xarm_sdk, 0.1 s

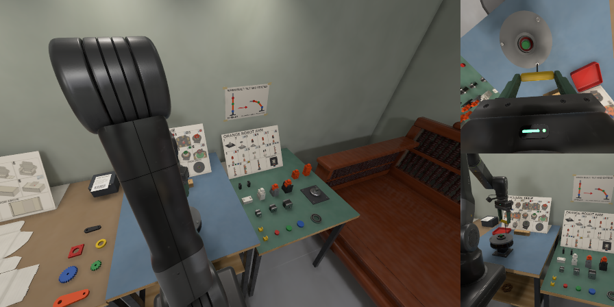R 438 9 202, 0 0 -100, 41 91 0, 71. Base. Camera -87 -29 740, 77 -27 -58, -33 -94 0
arm.set_servo_cartesian([438.3, 9.1, 202.4, 180.0, 0.2, 155.9])
arm.set_gripper_position(547)
base.move(0.0, 0.0, 0.0)

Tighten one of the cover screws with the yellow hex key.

arm.set_servo_cartesian([438.3, 9.4, 202.1, 180.0, 0.2, 128.4])
arm.set_gripper_position(472)
base.move(0.0, -0.1, 0.0)
